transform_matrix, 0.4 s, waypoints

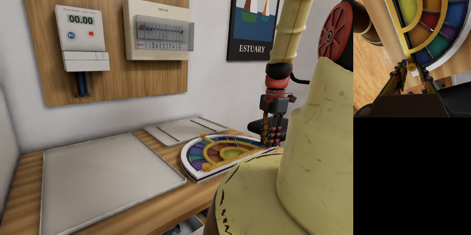R 210 -514 56, -1 0 -100, 80 -60 -1, 32. Base. Camera 92 251 361, 57 -76 -30, -80 -60 0
matrix: 0.599 0.801 -0.007 0.210 0.801 -0.599 0.002 -0.514 -0.002 -0.007 -1.000 0.056; gripper: 0.032
base: 0.000 0.000 0.000

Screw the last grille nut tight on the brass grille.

matrix: -0.074 0.997 -0.001 0.210 0.997 0.074 0.002 -0.514 0.002 -0.001 -1.000 0.056; gripper: 0.016
